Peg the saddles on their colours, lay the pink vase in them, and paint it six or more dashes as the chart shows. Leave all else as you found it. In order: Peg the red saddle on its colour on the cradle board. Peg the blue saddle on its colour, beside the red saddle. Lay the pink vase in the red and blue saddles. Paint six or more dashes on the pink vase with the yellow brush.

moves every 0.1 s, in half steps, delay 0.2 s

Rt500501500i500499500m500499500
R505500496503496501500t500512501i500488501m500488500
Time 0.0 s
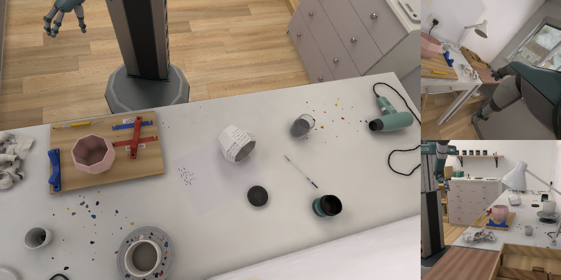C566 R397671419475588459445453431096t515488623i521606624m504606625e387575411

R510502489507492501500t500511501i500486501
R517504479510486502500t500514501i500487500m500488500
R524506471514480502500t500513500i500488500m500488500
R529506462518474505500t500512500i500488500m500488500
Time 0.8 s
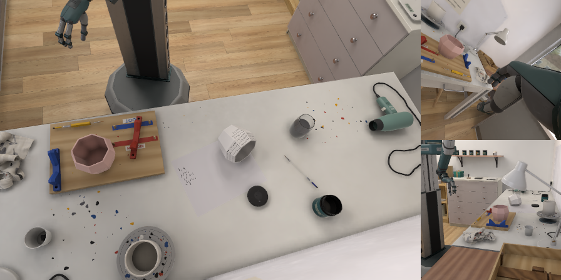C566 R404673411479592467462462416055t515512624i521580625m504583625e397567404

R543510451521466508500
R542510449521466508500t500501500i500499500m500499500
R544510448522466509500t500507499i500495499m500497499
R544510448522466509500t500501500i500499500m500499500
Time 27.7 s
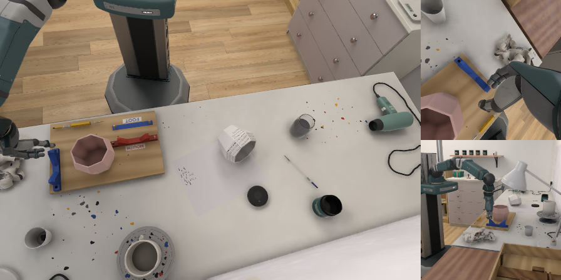C566 R390697319558578522425562478044t515517624i521576625m504576625e409618401

R500500500
hold
hold
hold
R501514502
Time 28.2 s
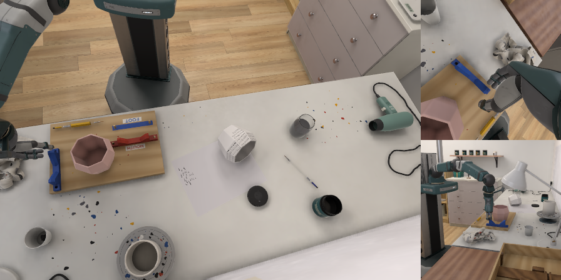C566 R389698319559578521424562480044t515517624i521576625m504576625e408622400

R501530502
R501540502
R500542500
R500538500
R500534500
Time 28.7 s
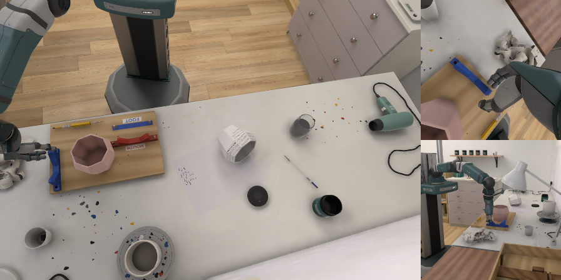C566 R390703319559578521424562480044t515517624i521576625m504576625e408624400

R500520500
hold
hold
R500500500
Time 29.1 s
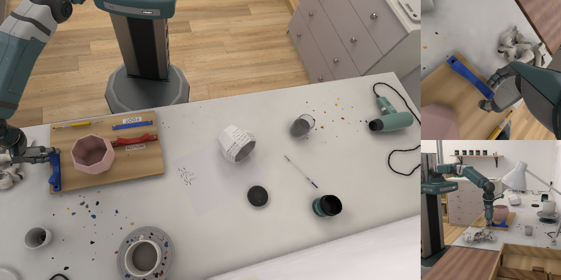C566 R390709319559578521424562480044t515517624i521576625m504576625e408628399

Rt500505500i500495500m500495500
R500502500
R500502500t500505500i500495500m500495500
R500502500t500504500i500495500m500495500
R500502500t500504500i500495500m500495500
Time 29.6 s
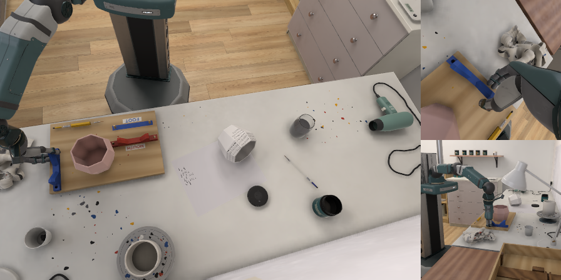C566 R390710319559578521424562480039t515519624i521573625m504574625e408628399

R500504500i500495500m500495500
R500504500t500504500i500495500m500495500
Rt500499500i500501500m500495500
Ri500502500m500495500
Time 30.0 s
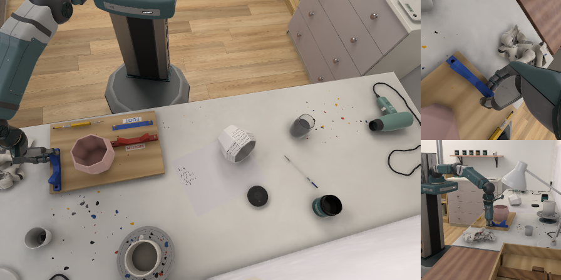C566 R390711319559578521424562480028t515524624i521567626m504567625e407629399

Rm500495500
Rm500495500
Rm500495500
Rm500497500
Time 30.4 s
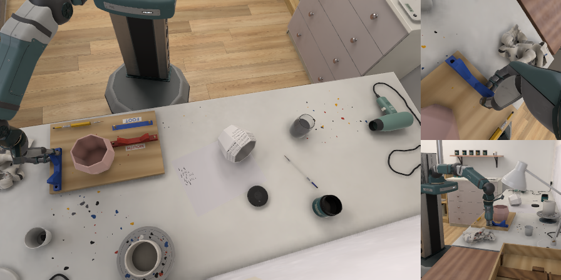C566 R390711319559578521424562480026t515524624i521567626m504562625e407629399

R500498500t501510498i500494498m500498498
R500482500t501519496i499488497m500496498
R499462503500498500500t502524493i499485495m500494496
R500442513498494501500t501518495m500491496
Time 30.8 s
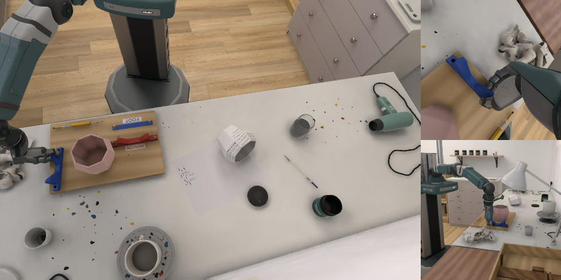C566 R390711319559578521424562480023t515524624i521566625m504557625e407629399

R499430527494486501500t501518494i500488496m501489495
R499414540490478502500t500518494
R502408550486472504500t500519494
R508412554487466506500
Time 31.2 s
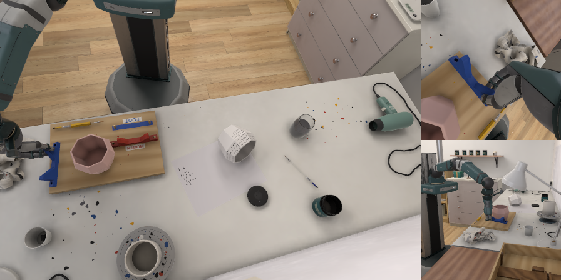C566 R389701322558579522425562476014t516530624i521561624m504558625e408616401

R515424555487464506500
R526442550488464508500
R535458545488464508500
R544474541490464507500
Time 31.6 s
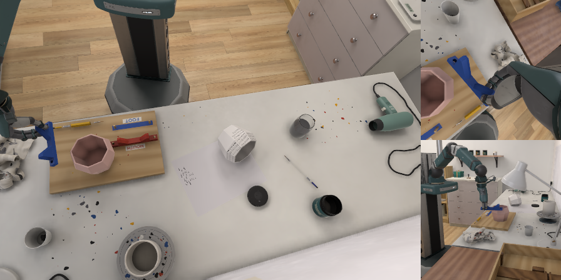C566 R390683332549583526431555454014t516529624i521560624m505558625e411590412

R549486539491464509500
R555494536491462509500
R557498535491462509500
R558502530491464509500
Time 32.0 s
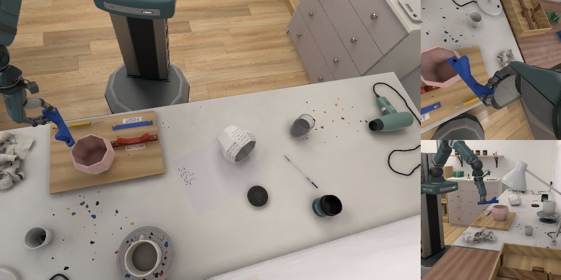C566 R397677341538587530441548435014t516529624i521560624m505558625e417577422

R559506525491464509500
R559514521493464508500
R561520517493464508500
R561528513491464509500
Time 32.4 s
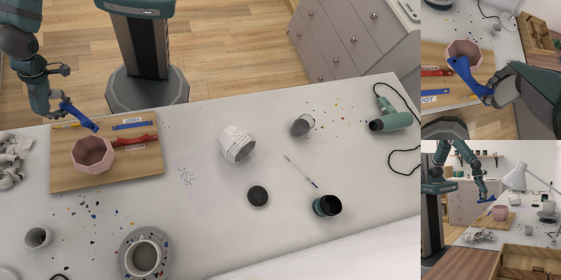C566 R408678348524592532458539418014t516529624i521560624m505558625e423570429

R562532510491464509500
R563538506491464509500
R565544502491462509500
R565548502491464509500t499519494m500490496
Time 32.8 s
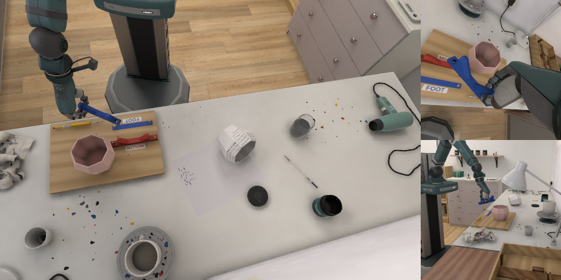C566 R420683352508595530481531407014t516529624i521560624m505558625e428568431

R565548502491464509500
R558542501493468508500
R552536502493472508500
R543530502494478505500
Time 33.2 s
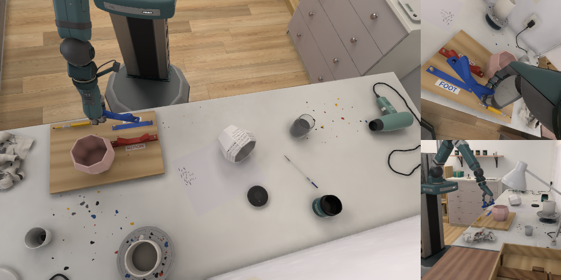C566 R432693352494597524504524403014t516529624i521560624m504558625e433570427

R534522502495484503500
R520512500
hold
hold
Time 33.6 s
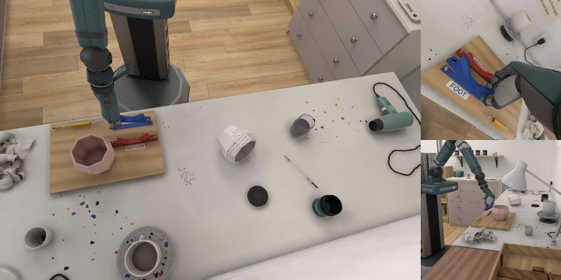C566 R441699352487597518520520404014t516529624i521560624m504558625e437573424

hold
hold
R501500502496496502500
R503498501491490504500
R504498503487486506500
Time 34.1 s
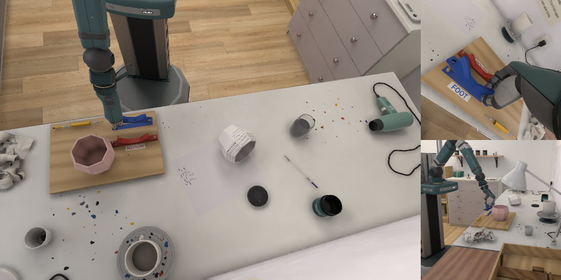C566 R441700352487598517520520404014t516529624i521560624m504558625e437573424

R504498503486486507500
R504500503486486507500
R504500503486488507500
R504504503489492505500
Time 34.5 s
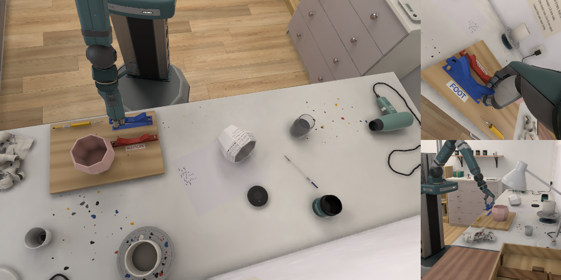C566 R442699352482598508528513405014t516529624i521560624m504558625e437572425

R503508501495494503500
R502514499
R500516500
R498518501
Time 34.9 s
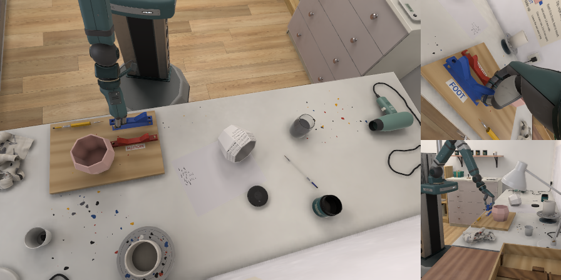C566 R442701352478598499534507406014t515529624i521560624m504558625e438572425

R498518501
R497520499
R498522501
R500522500500500500500
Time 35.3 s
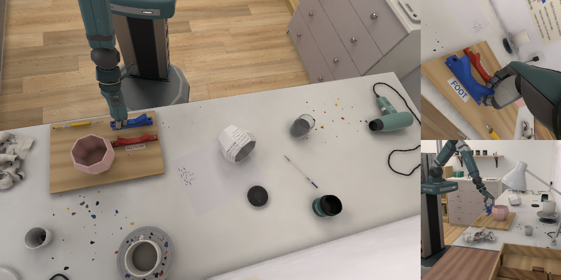C566 R442704352478598499534507406014t515529624i521560624m504558626e438574423

R500520500
hold
R501504502
hold
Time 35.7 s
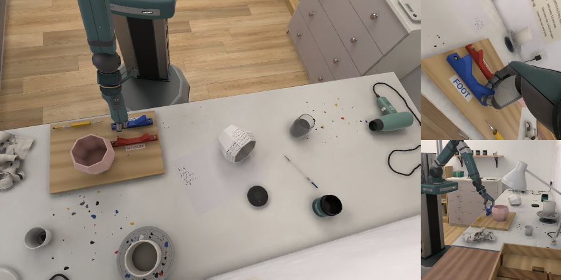C566 R441708352478598499534507406014t515529624i521560624m504558626e438576420

hold
Rt500515495i499493497m500492496
Rt500505499i500497499m500497499
Rt500499500i500501500m500501500
Rt500497500i500503500m500503500
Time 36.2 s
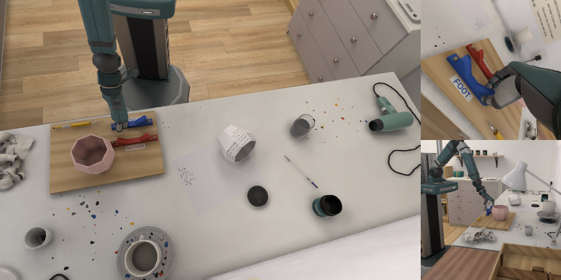C566 R442708352478598499534507406014t515529624i521560624m504558626e438577420

Rt500495500i500505500m500505500
Rt500493500i500509501m500513499
Rt501497500m500511499
Ri500504501m500506500
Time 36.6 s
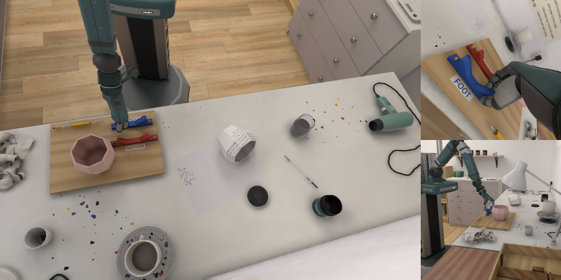C566 R442709352478598499534507406021t514526624i521563624m504561626e438577420

R500498500
R505490502
R515480508503502496500
R533478518509506491500
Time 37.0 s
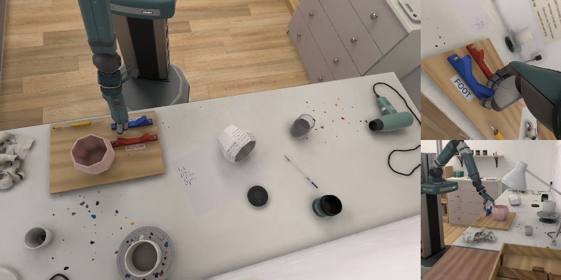C566 R442708352478598499534507406033t515523624i521570625m504571625e438577420

R546484527513508490500
R542494529515512489500
R525504526515516489500
R510508517512516492500
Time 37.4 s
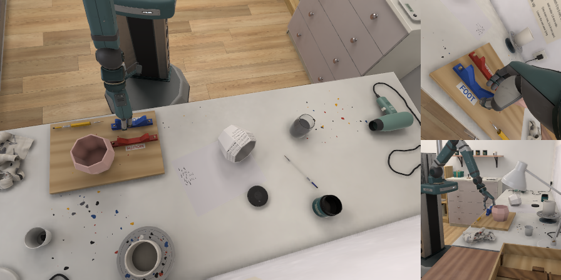C566 R448705356482598505531510406032t515523624i521570625m504571625e440574423

R501510511508512494500
R499514507
R499520503502502499500
R500524500
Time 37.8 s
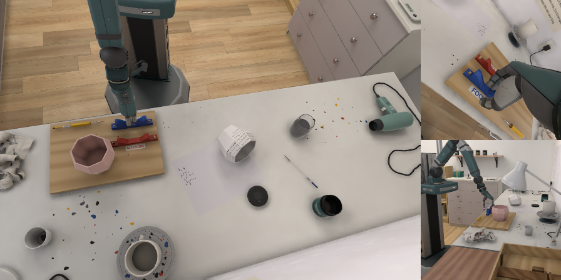C566 R451706360489598515522517404032t515523624i521570625m504571625e441573424

R500522500
R499524503
R499530503i501503501
R499534503
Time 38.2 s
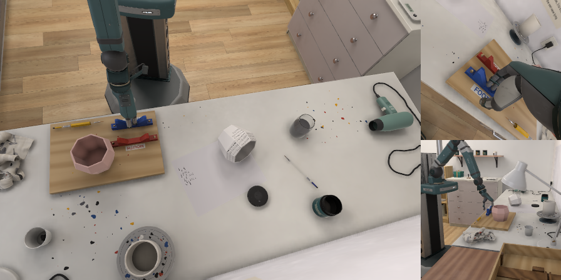C566 R451709360490598515522517404031t515523624i521568625m504569625e441576421

R499536503i502507502m500504502
R500532504i502510503m499506503
R499528507i502513503m499508503
R499514507i503515503m499510504
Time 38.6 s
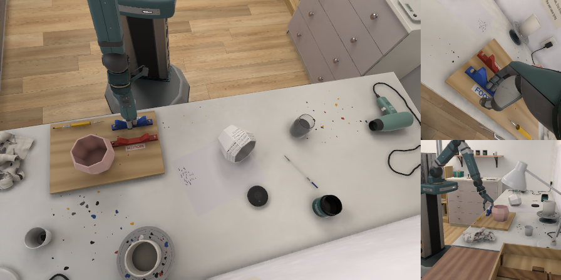C566 R451712360490599513522515404026t515523624i520562623m505566623e442577419

R499496507i503517504m499511505
R500472504i503517503m499510504
R500452500i503515502m498508503
R502446499i502508500m499501500
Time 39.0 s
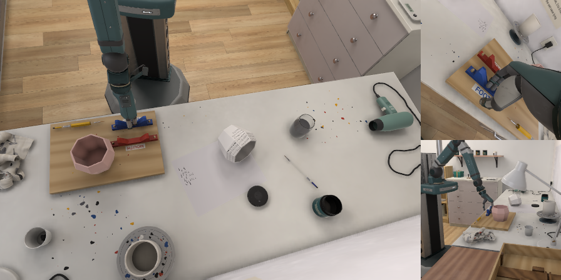C566 R451711360490599514521515404028t515523624i520564624m505568624e442576420

R500454500i499495499m500496498
R500474500i498491499m501494498
R499490498i498492499
hold
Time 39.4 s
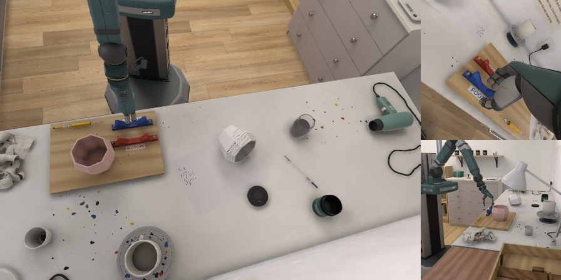C566 R451703361490598515522517404040t515523624i523580626m503576627e441571427

hold
Ri500499500
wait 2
R496500500498506496500t500487500i500513500m500513500
R493498499496512495500t500475500i500525500m500522500
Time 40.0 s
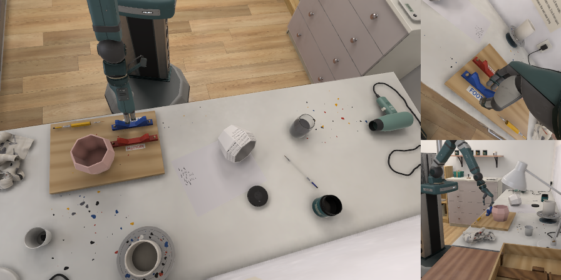C566 R451700361490598516522517404032t515523624i521570625m504570625e441570428

R488498499494518492500t500468499i500533499m500530501
R486498498492524488500t500476498m500524499
R484498499490528485500
R481498498488532484500m500506499
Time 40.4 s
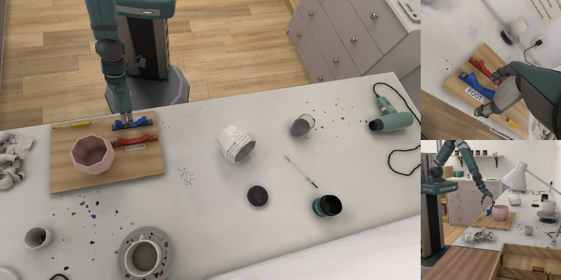C566 R449700360496599513513514402088t515496624i521601626m504597627e440570428

R478498500488532484500
R477498498487532482500
R477498498487534482500
R479498497486534480500
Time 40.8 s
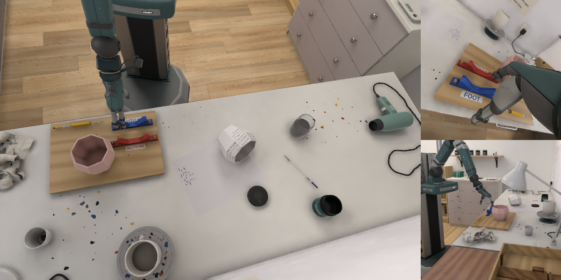C566 R446700359510599505492506400096t515488623i521605625m504606625e438569429

R479498499488532479500
R478498500486530480500
R478500500486530480500
R478500500485530478500
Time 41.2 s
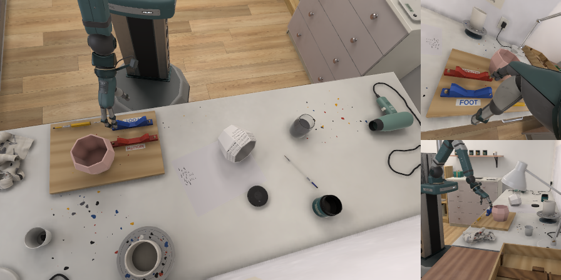C566 R443699358524597492469500405096t515488623i521605625m504607625e436569428

R478500500487530477500
R478498500485530478500
R478500500484530476500
R476498496484528476500
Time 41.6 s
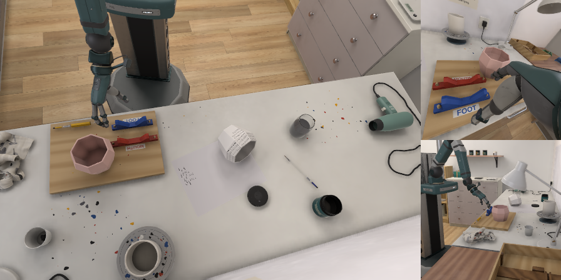C566 R439699357535591476449497414096t515488623i521605625m504607625e433570427

R472498493484528476500
R469496490484528476500
R464494484484528476500
R459492479484528476500
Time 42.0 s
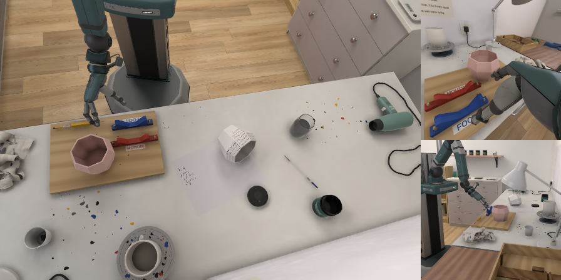C566 R434698356543580459432499427096t515488623i521605625m504607625e431573424

R456492477483528477500
R452490474483528477500
R449488471483528477500
R447486468483526477500
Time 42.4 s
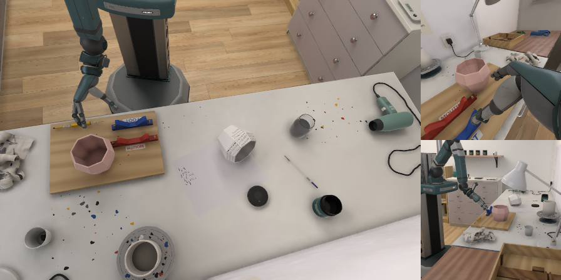C566 R426695351546567442419504441096t515488623i521605625m504607625e427576421

R451488470483524479500
R457490474484520481500
R464490480488516484500
R473494484490512489500
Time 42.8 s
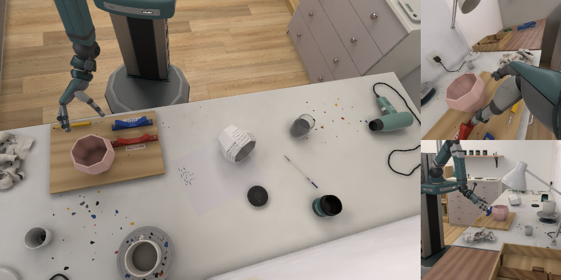C566 R416692344544552427412512455096t515488623i521605625m504607625e423579419

R483496493495506494500
hold
hold
hold
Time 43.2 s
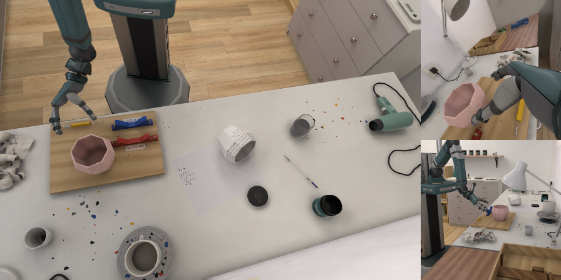C566 R412691340543544421410517460096t515488623i521605625m504607625e421581417

R500500500
hold
Rt500498499i500505498m500501499
Rt500490496i500513494m500507496
Rt499483491i500523486m500514491
Rt500480486i500520486m500516489
Rt498486489i500515488m500516488
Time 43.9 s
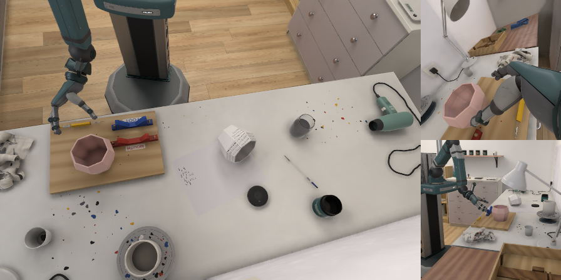C566 R412691341543545421410516460096t515482620i521611622m504611623e421581417

Rt500493493i500509490m500511491
Rt500497496i500503495
Rm500503498
hold
